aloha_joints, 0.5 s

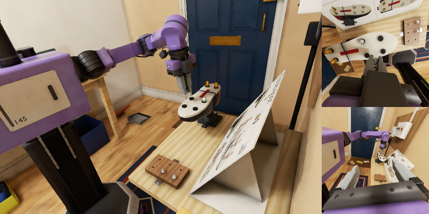R joints 133 79 63 129 11 -55 99, 364 -90 1174, -6 99 -15, 90 12 41, 94. L joints 127 88 69 114 50 125 146, 429 423 1003, 9 4 -100, -27 -96 -6, 14. Torso joints 690. Camera 827 -36 1293, -67 55 -50, 69 71 -14
[2.210, 1.527, 1.211, 1.983, 0.864, 2.186, 2.549, 0.15, 2.323, 1.385, 1.106, 2.253, 0.187, -0.959, 1.731, 1.00, 0.690]

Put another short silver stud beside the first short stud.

[2.211, 1.522, 1.196, 1.843, 0.839, 2.293, 2.715, 0.10, 2.323, 1.385, 1.106, 2.252, 0.188, -0.960, 1.730, 1.00, 0.690]
